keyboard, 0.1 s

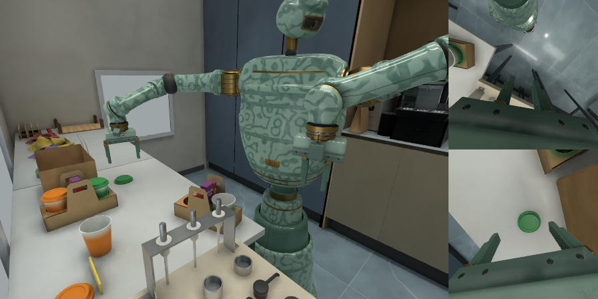R -419 342 899, 1 100 1, -86 1 -50, 101. L 226 260 512, 0 100 -1, 87 0 -49, 35. Base. Camera 456, 0 32 95, 100 -1 0

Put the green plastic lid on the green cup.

R> a3 f11 w1 e2
